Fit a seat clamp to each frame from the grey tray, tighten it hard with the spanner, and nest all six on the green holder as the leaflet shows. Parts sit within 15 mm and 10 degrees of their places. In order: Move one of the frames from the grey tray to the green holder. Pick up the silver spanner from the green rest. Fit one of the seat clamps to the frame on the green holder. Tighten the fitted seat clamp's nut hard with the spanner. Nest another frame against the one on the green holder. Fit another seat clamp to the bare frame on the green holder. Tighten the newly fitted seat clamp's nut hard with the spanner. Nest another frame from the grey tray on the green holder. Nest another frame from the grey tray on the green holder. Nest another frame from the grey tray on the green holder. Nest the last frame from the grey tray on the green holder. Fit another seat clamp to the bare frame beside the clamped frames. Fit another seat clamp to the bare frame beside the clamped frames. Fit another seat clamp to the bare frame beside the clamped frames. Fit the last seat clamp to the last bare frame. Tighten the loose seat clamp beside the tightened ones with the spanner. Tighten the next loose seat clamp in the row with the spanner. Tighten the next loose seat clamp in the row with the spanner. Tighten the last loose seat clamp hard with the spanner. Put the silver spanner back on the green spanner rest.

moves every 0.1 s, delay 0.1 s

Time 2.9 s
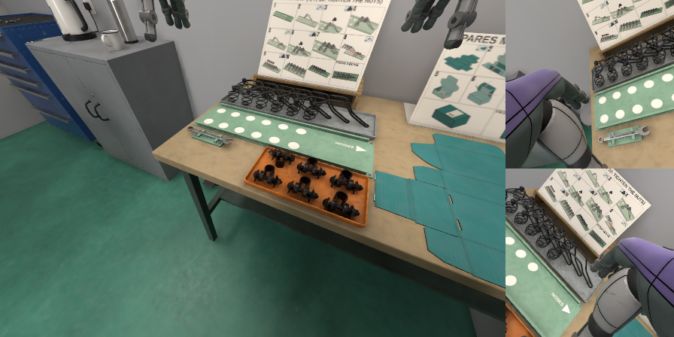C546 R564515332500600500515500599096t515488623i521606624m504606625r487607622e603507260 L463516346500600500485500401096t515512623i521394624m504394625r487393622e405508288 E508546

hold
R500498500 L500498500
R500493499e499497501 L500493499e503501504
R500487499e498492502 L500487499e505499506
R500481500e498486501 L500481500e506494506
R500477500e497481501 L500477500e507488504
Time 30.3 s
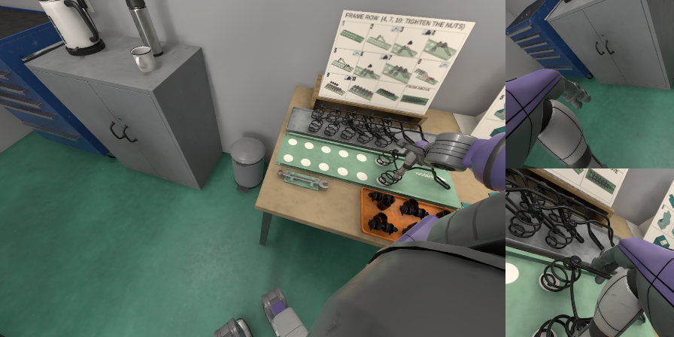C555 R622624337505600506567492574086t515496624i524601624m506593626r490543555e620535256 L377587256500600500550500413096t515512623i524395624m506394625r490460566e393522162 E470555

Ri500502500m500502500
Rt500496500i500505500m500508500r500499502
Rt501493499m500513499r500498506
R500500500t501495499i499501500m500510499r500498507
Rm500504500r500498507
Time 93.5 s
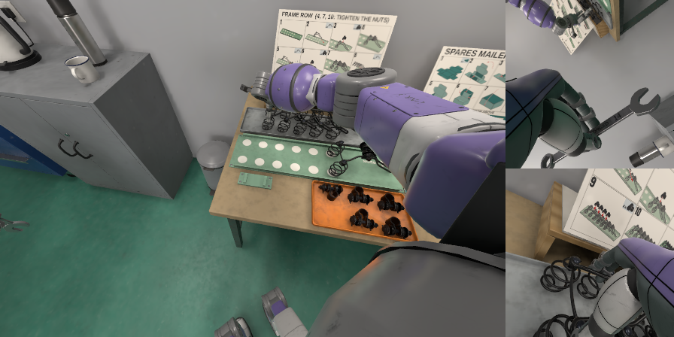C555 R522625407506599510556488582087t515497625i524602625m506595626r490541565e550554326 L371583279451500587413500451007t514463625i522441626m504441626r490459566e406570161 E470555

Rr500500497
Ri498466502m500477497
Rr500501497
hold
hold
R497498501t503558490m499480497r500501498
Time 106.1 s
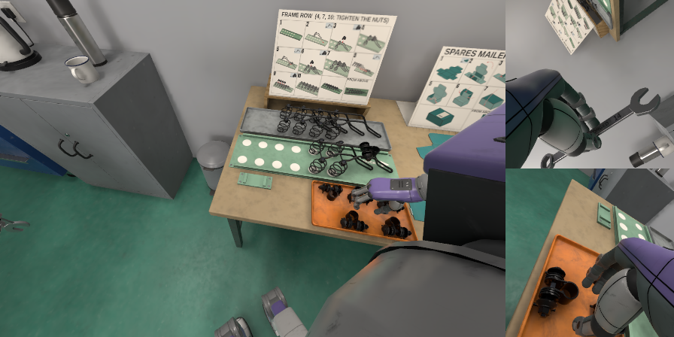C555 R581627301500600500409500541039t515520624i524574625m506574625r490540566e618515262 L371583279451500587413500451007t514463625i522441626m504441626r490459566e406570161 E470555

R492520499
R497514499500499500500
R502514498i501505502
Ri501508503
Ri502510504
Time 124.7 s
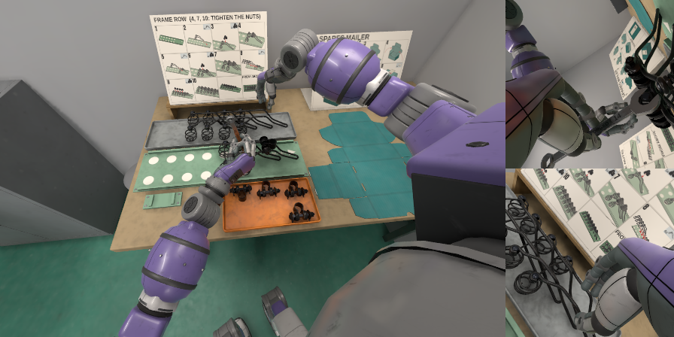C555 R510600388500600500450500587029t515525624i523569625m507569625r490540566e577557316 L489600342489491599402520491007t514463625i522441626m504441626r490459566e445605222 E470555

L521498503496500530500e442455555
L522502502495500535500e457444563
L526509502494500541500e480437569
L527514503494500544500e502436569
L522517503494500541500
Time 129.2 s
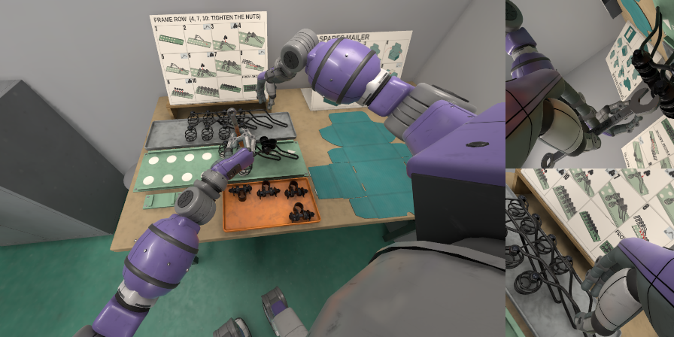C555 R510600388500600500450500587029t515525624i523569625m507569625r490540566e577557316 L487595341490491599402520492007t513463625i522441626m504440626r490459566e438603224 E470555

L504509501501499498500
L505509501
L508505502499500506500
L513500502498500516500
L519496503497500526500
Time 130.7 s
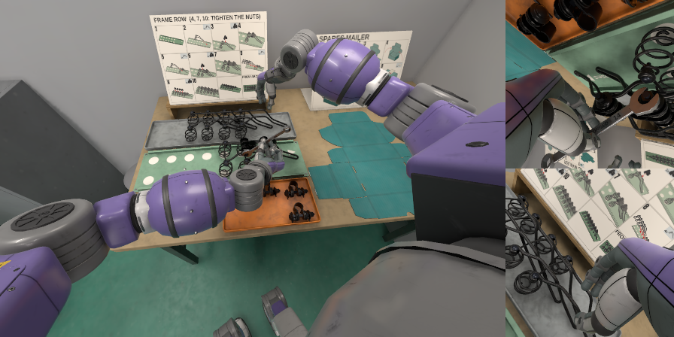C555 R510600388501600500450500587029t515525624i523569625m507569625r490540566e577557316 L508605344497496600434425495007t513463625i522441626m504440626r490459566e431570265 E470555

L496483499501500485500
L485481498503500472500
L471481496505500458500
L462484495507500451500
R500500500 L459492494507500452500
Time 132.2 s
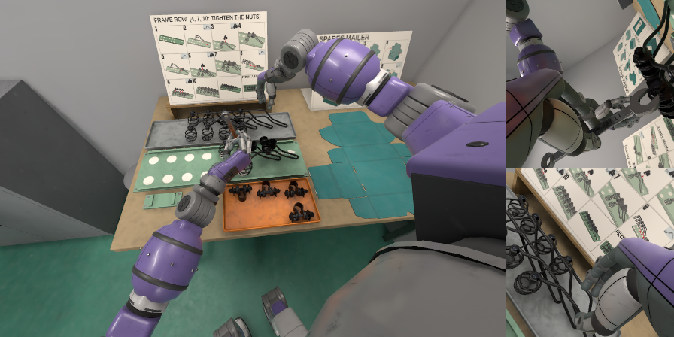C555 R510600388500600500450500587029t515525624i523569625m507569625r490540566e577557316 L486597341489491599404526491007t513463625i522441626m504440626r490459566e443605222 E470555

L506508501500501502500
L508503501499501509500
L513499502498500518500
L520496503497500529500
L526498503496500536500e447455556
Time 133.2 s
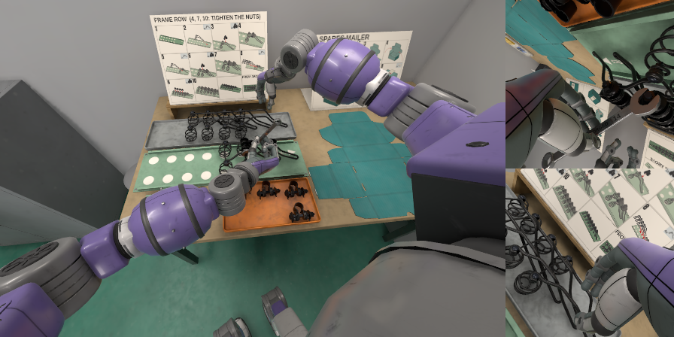C555 R510600388501600500450500587029t515525624i523569625m507569625r490540566e577557316 L504602343497493600415448493007t513463625i522441626m504440626r490459566e426578256 E470555

L505501501
L504493500499500499500
L505488500500500497500
L500484499501500490500
L492482499502500479500
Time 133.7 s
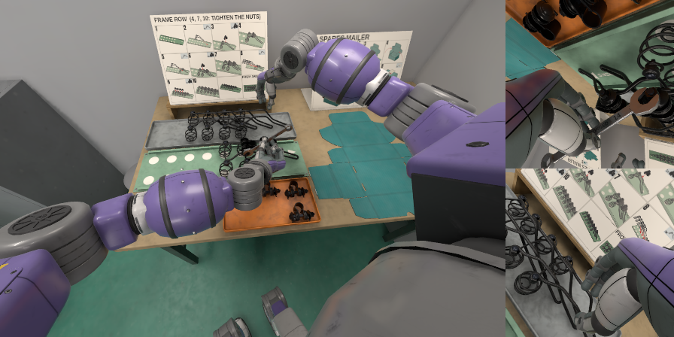C555 R510600388501600500450500587029t515525624i523569625m507569625r490540566e577557316 L509603343498496600432427496007t513463625i522441626m504440626r490459566e430570264 E470555

L478481498504500465500
L466482496505500453500
L459488495506500450500
L459497495507500453500
L466506495506500462500
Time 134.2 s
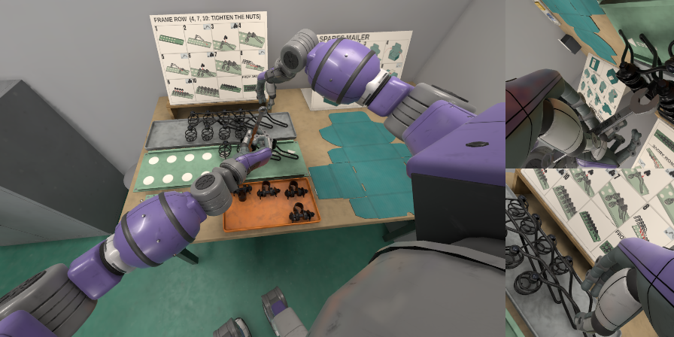C555 R510600388500600500450500587029t515525624i523569625m507569625r490540566e577557316 L499594343495493600404474493007t513463625i522441626m504440626r490459566e424589241 E470555

L475511495504500473500
L487510498503499484500
L499511500502499493500
L505510501
L506510501
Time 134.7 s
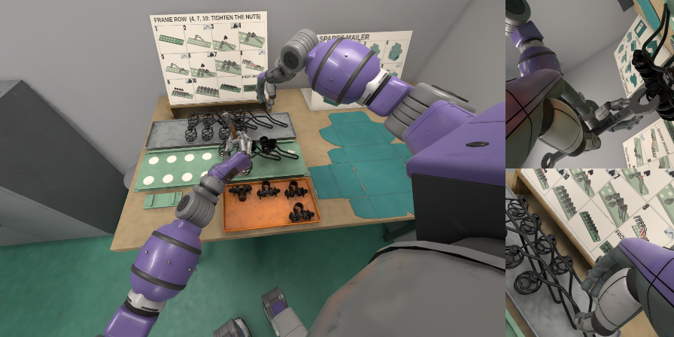C555 R510600388500600500450500587029t515525624i523569625m507569625r490540566e577557316 L487597341490490599404526493007t513463625i522441626m504440626r490459566e442604222 E470555

L508504502499500506500
L512501502498500516500
L519497502497500527500
L525497503496500536500e448462549
L528502503495500542500e454447565
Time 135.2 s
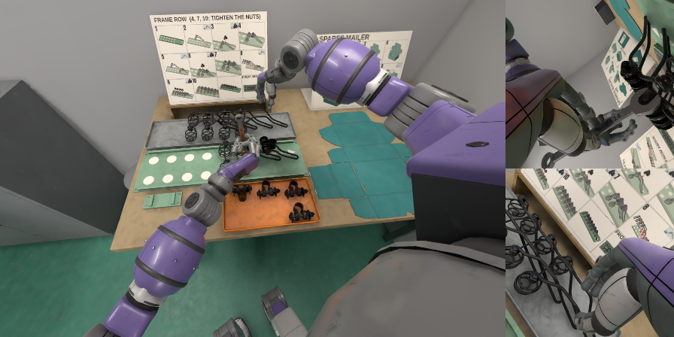C555 R510600388500600500450500587029t515525624i523569625m507569625r490540566e577557316 L491600342492490599401512493007t513463625i522441626m504440626r490459566e436601228 E470555

L529508503494500546500e474438573
L526514502494500545500
L520516502494500540500
L514513501496500529500
L506504501
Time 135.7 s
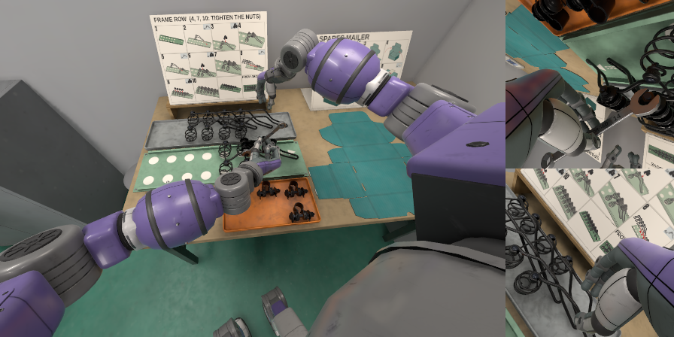C555 R510600388501600500450500587029t515525624i523569625m507569625r490540566e577557316 L507604343498494600425434495007t513463625i522441626m504440626r490459566e427575260 E470555

L504495500
L505489500499500498500
L502486500500500492500
L494483499502500483500
L482482498503500470500
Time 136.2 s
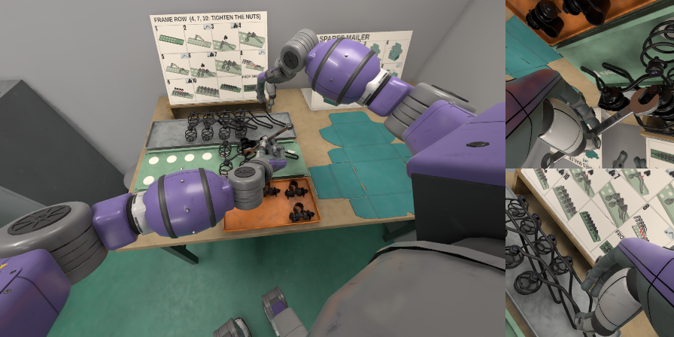C555 R510600388500600500450500587029t515525624i523569625m507569625r490540566e577557316 L509602343498496600430429496007t513463625i522441626m504440626r490459566e430571263 E470555

L470481497505500456500
L461485496506500450500
L458495494507500452500
L462503494506500458500
L472509495504500469500
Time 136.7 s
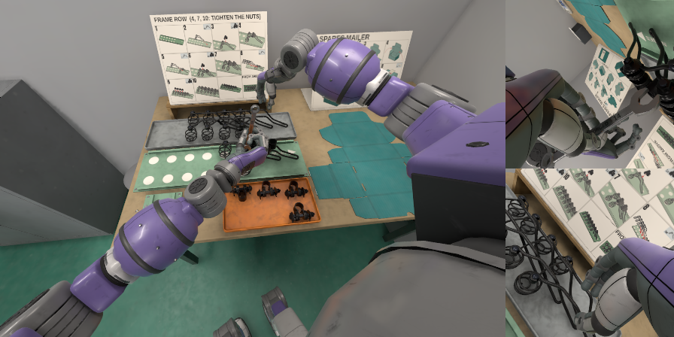C555 R510600388500600500450500587029t515525624i523569625m507569625r490540566e577557316 L497593342494493600401486493007t513463625i522441626m504440626r490459566e427594235 E470555

L484510498503499480500
L496511500502499491500
L503511501
L505509501
L506506501500499503500
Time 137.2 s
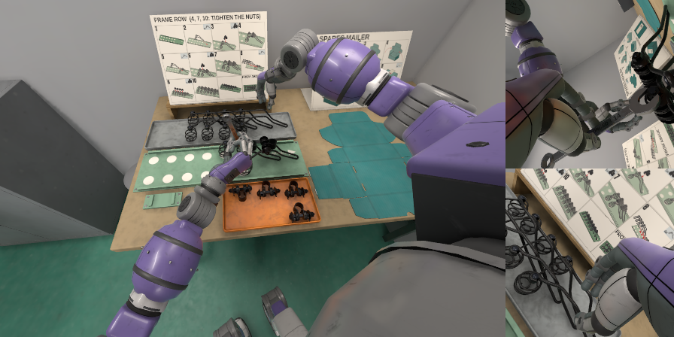C555 R510600388500600500450500587029t515525624i523569625m507569625r490540566e577557316 L487598341490491599404526493007t513463625i522441626m504440626r490459566e442605222 E470555

L510502501499500510500
L514498502498500519500
L517497503497500525500
L518498502497500527500
L516500501497500525500
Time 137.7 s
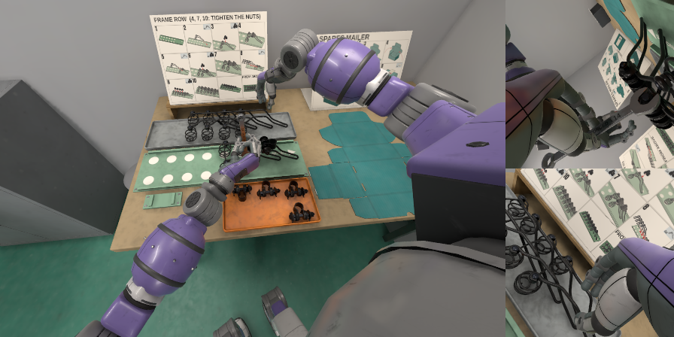C555 R510600388501600500450500587029t515525624i523569625m507569625r490540566e577557316 L493599342492491599400503492007t513463625i522441626m504440626r490459566e435601228 E470555

L512502501498500519500
L507503501498501512500
L503502500498501506500
L501502500499500502500
L500500500500500499500
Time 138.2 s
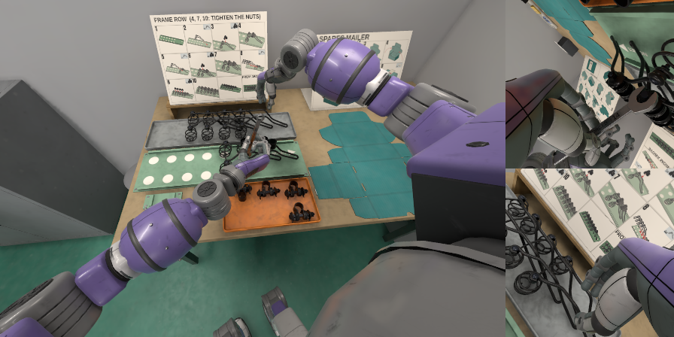C555 R510600388501600500450500587029t515525624i523569625m507569625r490540566e577557316 L498600343495492599404473493007t513463625i522441626m504441626r490459566e424588243 E470555

L499498500500500496500
L497494499500500494500
L497489499501500495500
L498487499501501497500
L498491500
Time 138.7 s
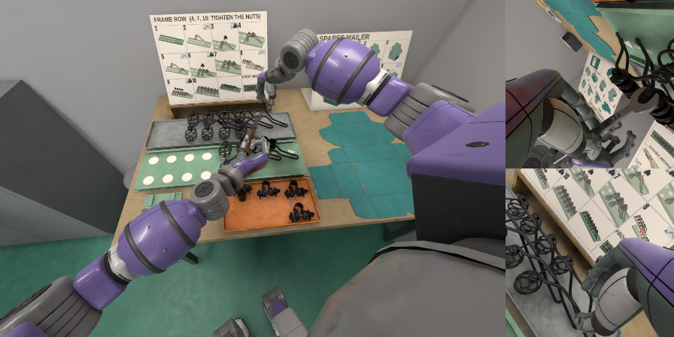C555 R510600388500600500450500587029t515525624i523569625m507569625r490540566e577557316 L497598342494492599403479492007t514463625i522441626m504440626r490459566e424590241 E470555

L499495500
hold
hold
hold
L500494500
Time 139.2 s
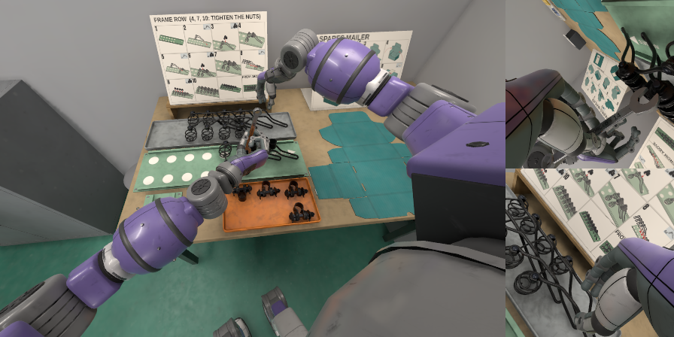C555 R510600388500600500450500587029t515525624i523569625m507569625r490540566e577557316 L497595342495492599402480493007t514463625i522441626m504440626r490459566e423588241 E470555

L499486500
L494475497500499500500
L487468493500498499500
L473471487500497498500
L462480481500496498500
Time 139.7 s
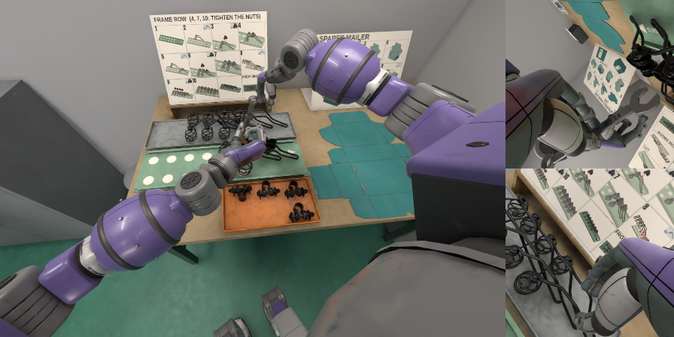C555 R510600388500600500450500587029t515525624i523569625m507569625r490540566e577557316 L493584340493491599402481491007t514463625i522441626m504440626r490459566e417583244 E470555

L454490477500495498500
L453496476500495498500
L452500476500495497500
L452501476500495497500
L453502476500495498500
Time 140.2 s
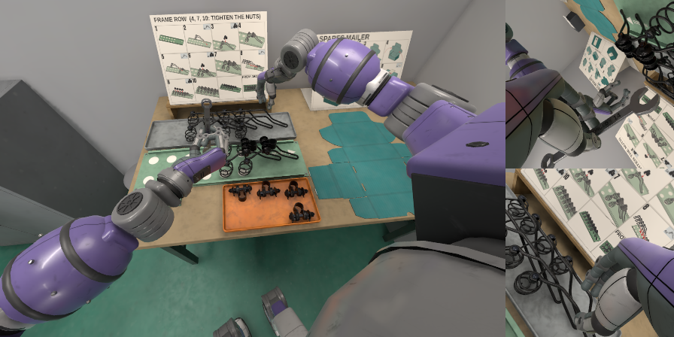C555 R510600388500600500450500587029t515525624i523569625m507569625r490540566e577557316 L469581328484493598403485483007t514463625i522441626m504440626r490459566e402579226 E470555

L451502476500495498500
L452501477500495498500
L453501477500494498500
L452501476500494498500
L452501476500495497500
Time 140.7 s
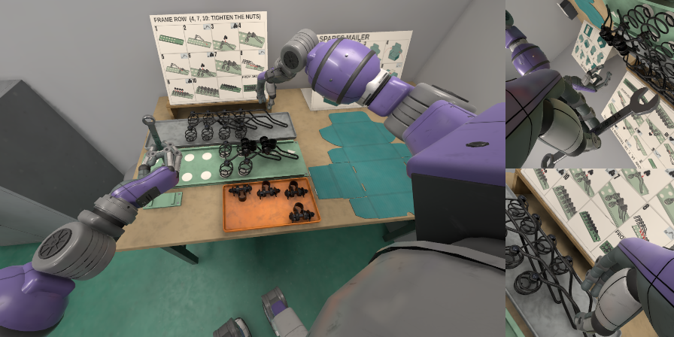C555 R510600388500600500450500587029t515525624i523569625m507569625r490540566e577557316 L443581315475495597404488474007t514463625i522441626m504440626r490459566e394575202 E470555

L451501476501495497500
L451501476501494498500
L452501476500494498500
L452501476500494498500
L451501476500494497500
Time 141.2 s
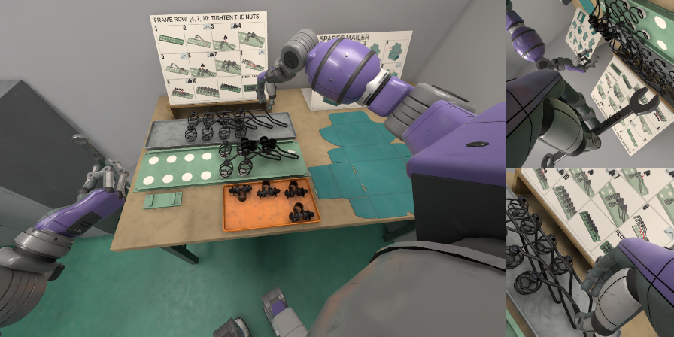C555 R510600388500600500450500587029t515525624i523569625m507569625r490540566e577557316 L420582304467496594406492467007t514463625i522441626m504440626r490459566e397572179 E470555

L451501477500494498500
L452501477500494498500
L452501477501494497500
L451501477501494497500
L452501478500494498500
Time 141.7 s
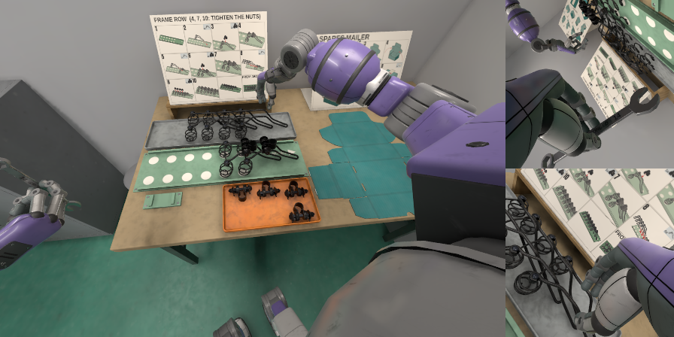C555 R510600388500600500450500587029t515525624i523569625m507569625r490540566e577557316 L395582291459498591409496459007t514463625i522441626m504440626r490459566e403569165 E470555

L455501479500494498500
L461501481500495498500
L471501486500496498500
L482500492
L491500497
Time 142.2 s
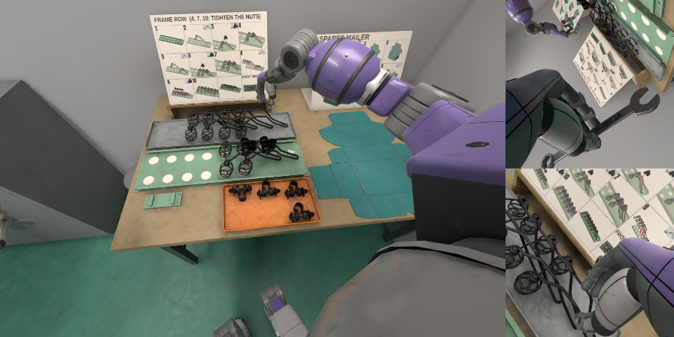C555 R510600388500600500450500587029t515525624i523569625m507569625r490540566e577557316 L373583280451500587413499451007t514463625i522441626m504440626r490459566e404567160 E470555

L497500499500499500500
hold
hold
B500501501
B503505510
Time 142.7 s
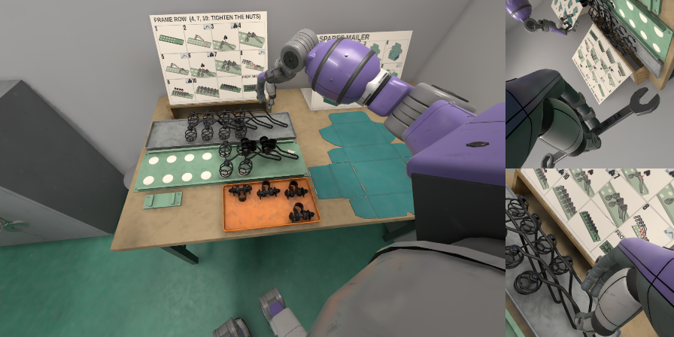C555 R510600388500600500450500587029t515525624i523569625m507569625r490540566e577557316 L371583279450500587413500450007t514463625i522441626m504440626r490459566e404567160 E470555

B507512525
B511521543
R497500500500500500500 B514528556
B515531562
B515530561
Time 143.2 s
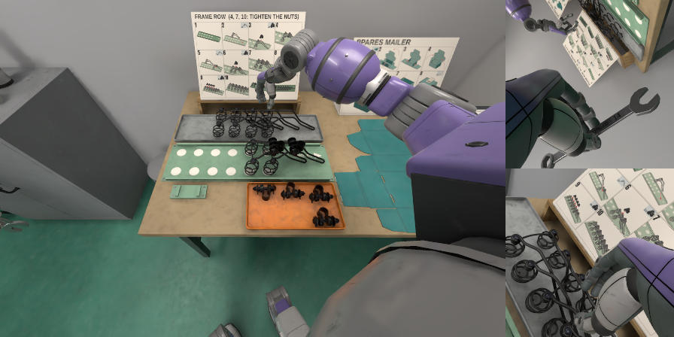C555 R510600388500600500450500587029t515525624i523569625m507569625r490540566e577557316 L371583279450500587413500450007t514463625i522441626m504440626r490459566e404567160 E470555

B513527554
B510520541
B506512524
hold
hold
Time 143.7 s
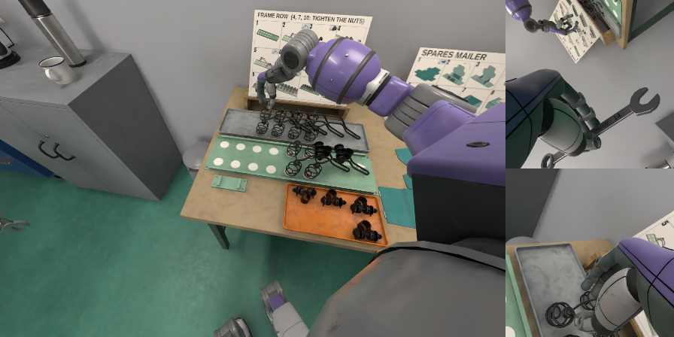C555 R510600388501600500450500587029t515525624i523569625m507569625r490540566e578557316 L371583279450500587413500450007t514463625i522441626m504440626r490459566e405567161 E470555

hold
hold
hold
hold
hold
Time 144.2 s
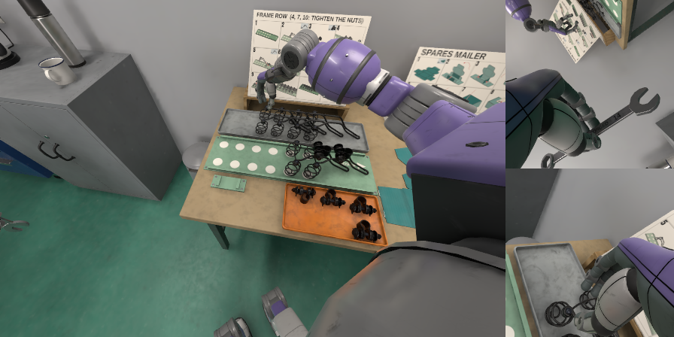C555 R510600388500600500450500587029t515525624i523569625m507569625r490540566e577557316 L371583279450500587413500450007t514463625i522441626m504440626r490459566e404567160 E470555

hold
R500501501500503500500t500495500i500505500m500506500
R501501503501508500500t500489500i500511500m500511500
R502503505502514500500t500484500i500516500m500516500
R503504507503521500500t500482500i500517500m500517500
R503506508503525500500t500482500i500518500m500518500
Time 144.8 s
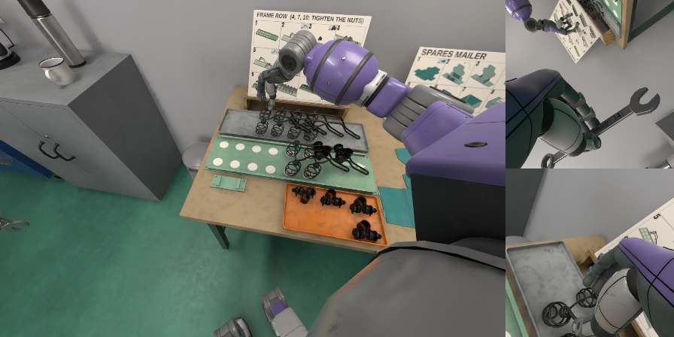C555 R511600389500600501460499592048t515516625i523579626m507579625r490540566e576558316 L371583279450500587413500450007t514463625i522441626m504440626r490459566e404567160 E470555

R502507509503528500500t500482500i500518500m500518500
R503508510503530499500t500484499i500514499m500515500
R503509511504531499500i500508499
R503510510504531499500
R503511510504530499500
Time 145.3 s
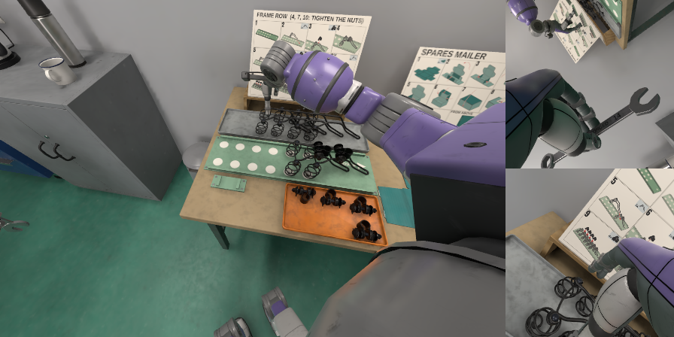C555 R512604394502600506510494599096t515490624i523603625m507604625r490540566e567564318 L371583279450500587413500450007t514463625i522441626m504440626r490459566e404567160 E470555

R503513509504528499500
R503515508503524499500e471504504
R502515505502516499500e480502503
R501513503501508500500
R500509501501503500500
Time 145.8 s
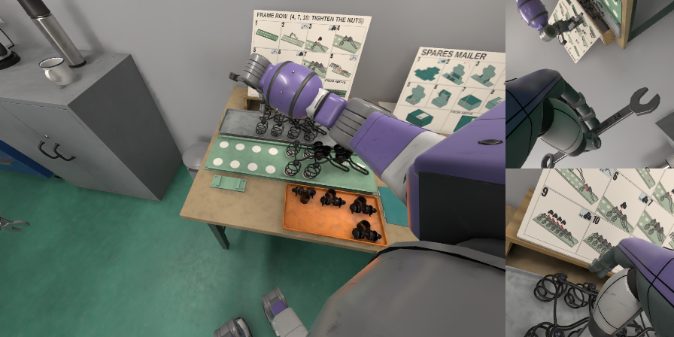C555 R514611399506599510552488585096t515489623i524605625m507605625r490540566e553567320 L371583279450500587413500450007t514463625i522441626m504440626r490459566e404567160 E470555

hold
hold
hold
R501506501499501500500
R502512503499502500500
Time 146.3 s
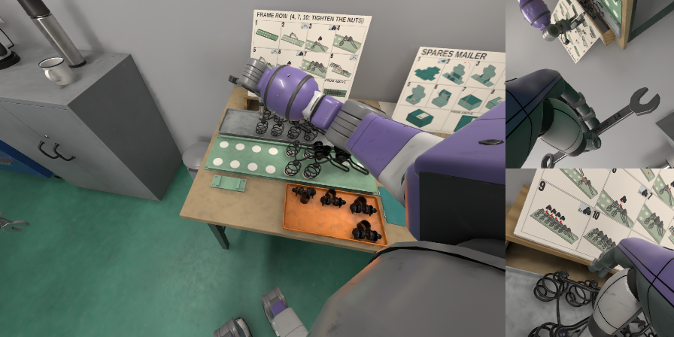C555 R514613399507599511554488583096t515489623i524605625m507605625r490540566e551567319 L371583279450500587413500450007t514463625i522441626m504440626r490459566e404567160 E470555

R501520504500502500500
R501525504
R502523503500501500500
R501516502
R501508501
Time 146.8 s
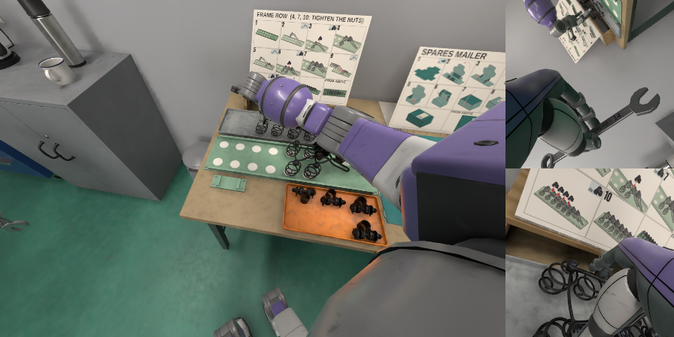C555 R515623401507599509557488581096t515489623i524605625m507605625r490540566e547570318 L371583279450500587413500450007t514463625i522441626m504440626r490459566e404567160 E470555

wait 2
Rt501500500
R500500500
hold
Rt500509501i500493501m500494500
Ri500487501m500489500
Rt500508501i500494500m500489500
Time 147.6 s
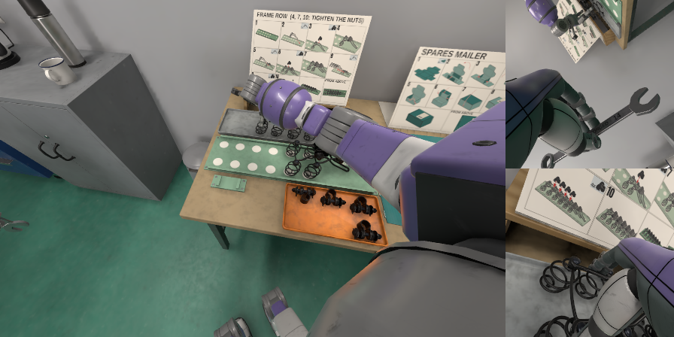C555 R515625401507599510557488581094t515492624i523601625m507602625r490540566e547571318 L371583279450500587413500450007t514463625i522441626m504440626r490459566e404567160 E470555

Rt500512502i500496501m500498500
Rt501534502i499487503m499491500r500500498
Rt503554496i498474503m499482499r500500497
Rt504558493i498469503m499478498
Rt504558490i498466501m500477497r500500497
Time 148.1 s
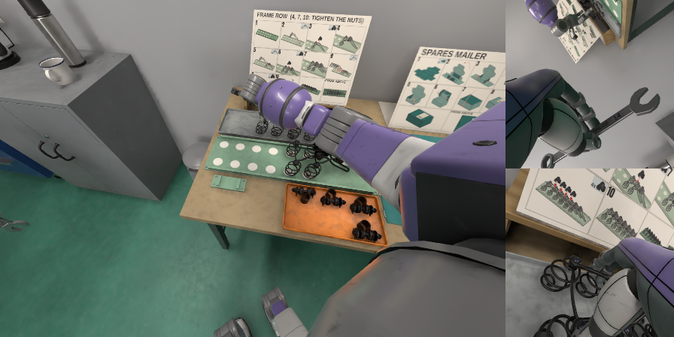C555 R515625401506599509557489582085t515497625i523601625m506593626r490540564e547571318 L371583279450500587413500450007t514463625i522441626m504440626r490459566e404567160 E470555

Rt504558489i498465500r500500497
hold
Rm500481497r500501497
Rt504557491i499468501m500483498
Rt504554492i499470501m500485498r500501497
R498498501t503551494i499472501m500487499r500501497
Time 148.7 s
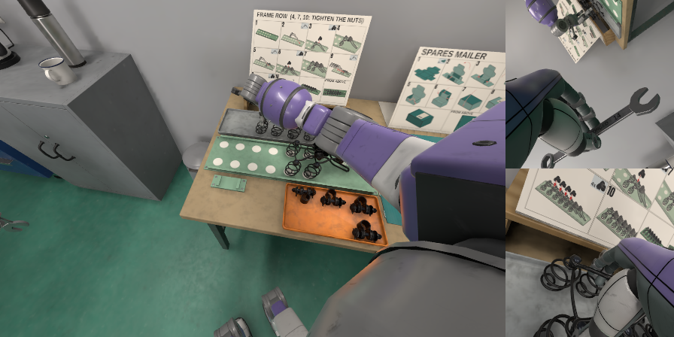C555 R515625401506599509557489582082t515497624i523599625m506590625r490541559e547571318 L371583279450500587413500450007t514463625i522441626m504440626r490459566e404567160 E470555

R493494502t503549494
R486488504t503548495i498473502m500488499r500501499
R479483505501499499500t503547495r500501499
R476482505t503546496
R474482504501500499500
